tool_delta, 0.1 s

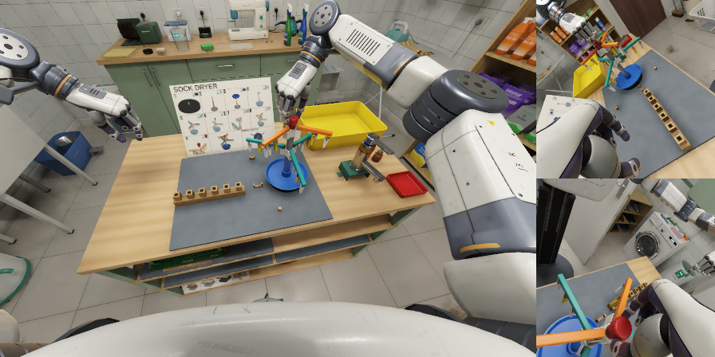R 72 299 470, 0 100 0, -76 0 -65, 17, tips 14 23 124, 15 67 126, 7 43 74, -10 40 66, -22 39 59. L -381 314 397, 0 100 0, -98 0 -20, 14, tips 15 -26 124, 15 -67 125, 6 -43 74, -10 -41 66, -21 -39 60. Camera 595, 0 78 63, 100 0 0

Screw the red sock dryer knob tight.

R501499500500500500483t501513497i502489496m500500497r500500497l501500497 L500500500500500500499t500500500i500500500m500500500r500500500l500500499
